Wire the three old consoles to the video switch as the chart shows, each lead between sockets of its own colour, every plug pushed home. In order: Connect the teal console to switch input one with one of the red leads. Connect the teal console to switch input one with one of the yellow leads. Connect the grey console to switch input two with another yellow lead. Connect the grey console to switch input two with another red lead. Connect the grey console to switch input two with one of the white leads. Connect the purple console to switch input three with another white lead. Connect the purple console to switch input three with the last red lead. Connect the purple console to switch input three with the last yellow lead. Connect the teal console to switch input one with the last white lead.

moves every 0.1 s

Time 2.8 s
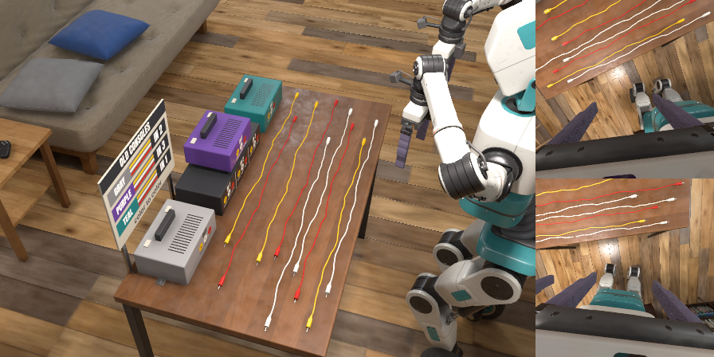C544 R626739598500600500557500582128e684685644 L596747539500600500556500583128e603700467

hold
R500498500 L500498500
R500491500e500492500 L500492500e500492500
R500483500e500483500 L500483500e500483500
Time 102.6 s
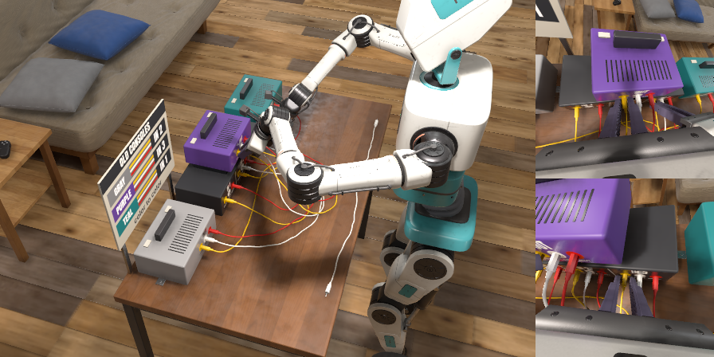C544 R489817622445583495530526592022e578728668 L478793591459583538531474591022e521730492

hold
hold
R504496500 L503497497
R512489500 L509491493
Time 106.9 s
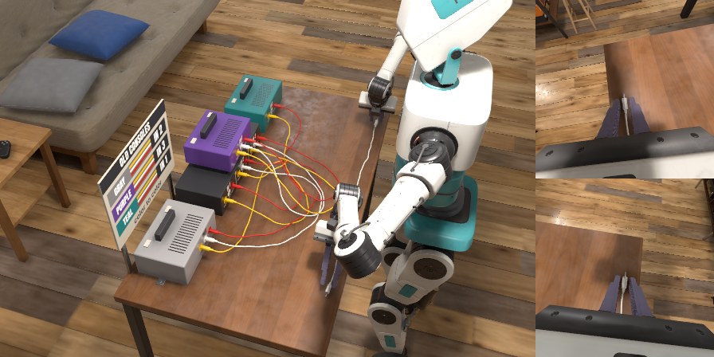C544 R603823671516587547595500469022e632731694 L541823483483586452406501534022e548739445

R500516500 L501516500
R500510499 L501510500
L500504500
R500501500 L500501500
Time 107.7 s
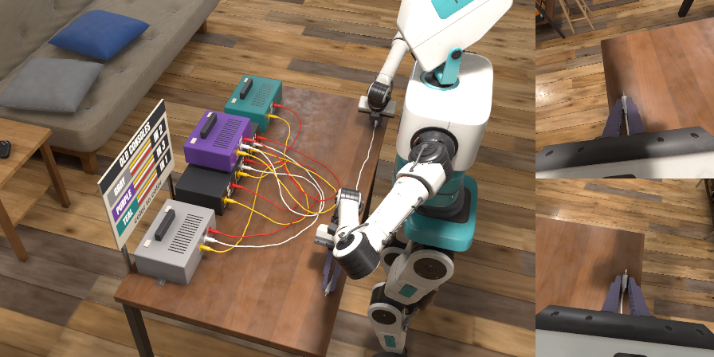C544 R603827671516587547595500469011e629733694 L541827483482586453407500536011e547741446

hold
R500501501
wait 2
R495497502500497500500 L495497502500502500500
R488491504500493500500 L489491505500505500500
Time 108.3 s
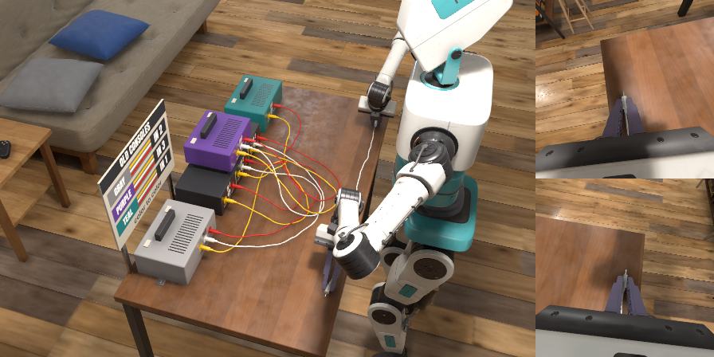C544 R602827671515587548596500471010e630733694 L540827483481586453407500537011e547740446

R478484505500488500500 L481484513500510500500
R471480504500483500500 L475479520500515500500
R465479503500481500500 L472478528500517500500e484492513
R462479503501481501500 L472480533500518500500e480492519
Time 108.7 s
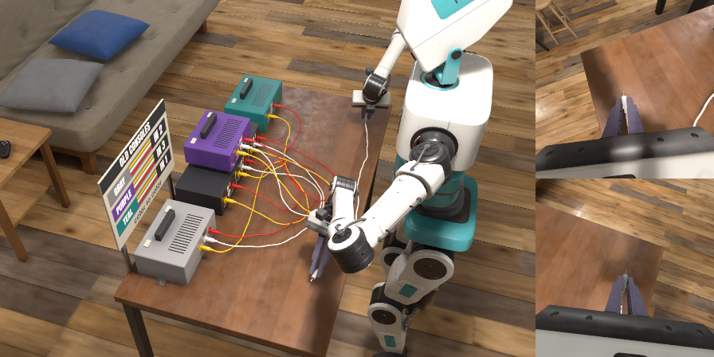C544 R590819673503587549600500493010e630729694 L530819492473587458417500555011e543738449

R460481502501482501500 L472482536500518500500
R460483500500482500500e490489500 L473483539500518500500
R461485499500482500500e489489499 L474485541500519501500
R461487499500482500500e490490498 L474487541500519501500
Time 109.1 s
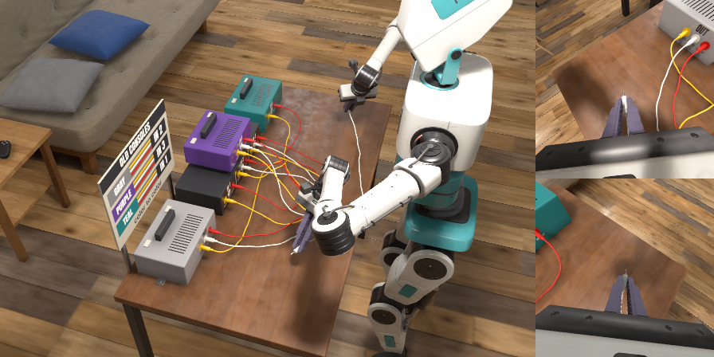C544 R573811673490587549598500521010e625725694 L519811509462586467435501576011e534735459

R460488499500482501500 L474488542501519500500
R460489499500482501500 L475489543501519500500
R461491498500482500500 L475491544500519500500
R460493498500483500500 L475493544500519501500
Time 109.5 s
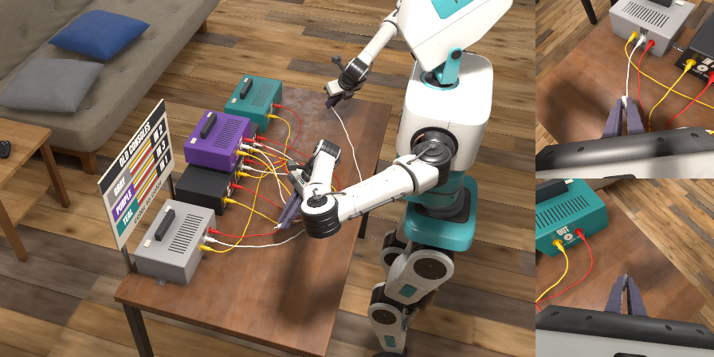C544 R555806673477587544588500547010e621722693 L508806528454586479460501592011e528732470

R460496498500483501500 L475495543501519501500
R460497498500482501500 L474497543501519500500
R460499499500482501500 L473500543501519500500
R459503500500482501500e487495496 L473504543501519500500
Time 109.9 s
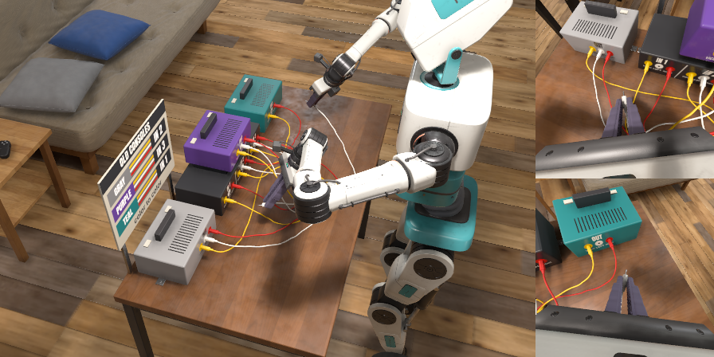C544 R537805673466586537573500569010e616721692 L496805547450587493487501599011e524731479

R460509501500482500500e485498495 L473509540500518500500
R462513502500482500500e487503496 L473514535500518501500
R469518503500481501500e493506498 L475517526501518501500
R475518503500481501500 L479518517501517500500
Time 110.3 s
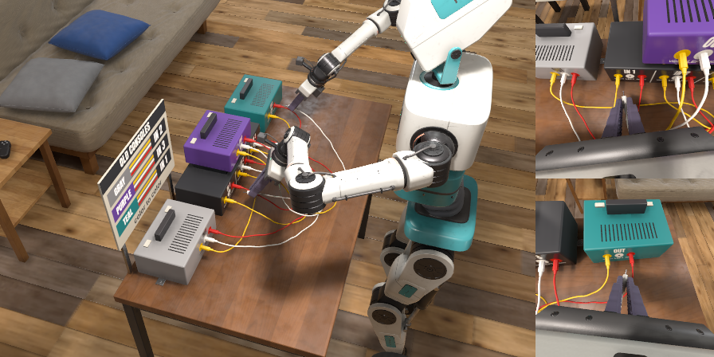C544 R521810674457586526551500586010e610721690 L485810563450586507515501599011e522732486

R483516503500483501500 L485517509501514500500
R489511504500486501500 L489512504501511500500
R493509503500492500500 L492509502
R495506502 L495506501
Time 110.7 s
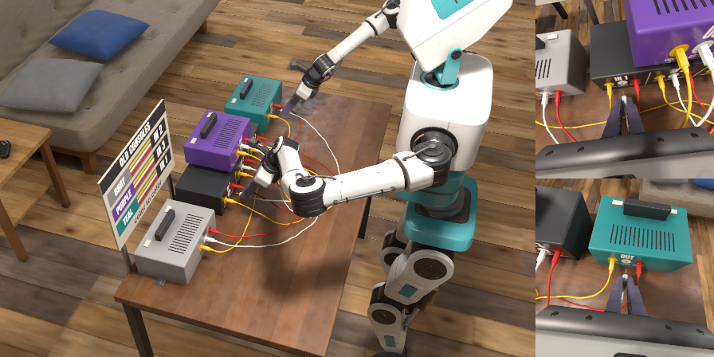C544 R515816675452586516532500595010e609723689 L479816566452586515531500595011e523734485

R497503501 L497503501500500500500
L499501500
hold
R500500500500499500500
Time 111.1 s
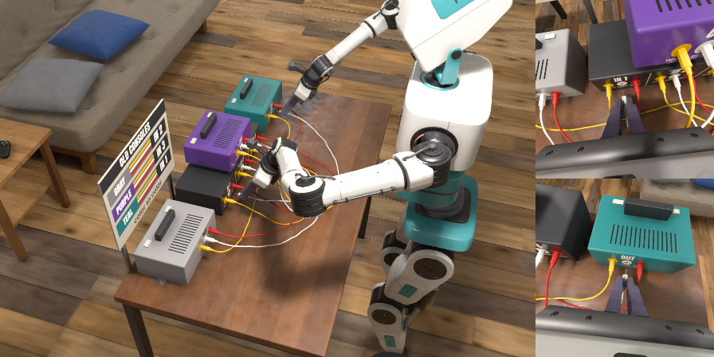C544 R514817675452586517532500595010e608723689 L478817566452586515531500595011e523735486

hold
hold
R494499502 L493500502
R488499504 L487500504
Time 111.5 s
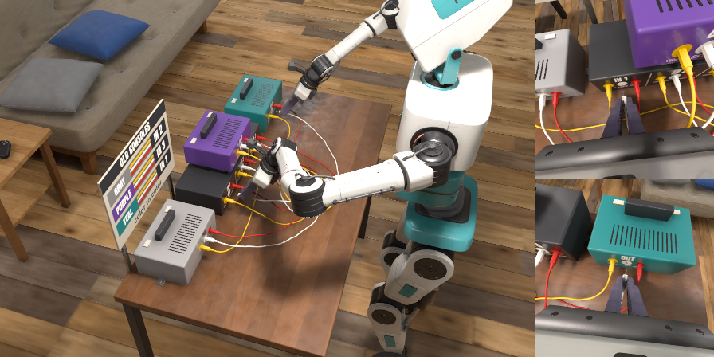C544 R514817675452586516531500595010e608723689 L478817566452586515531500595011e523735486

R487500503 L487500504
R490500502 L490499503
R492499503 L492498503
R491498503 L491497503
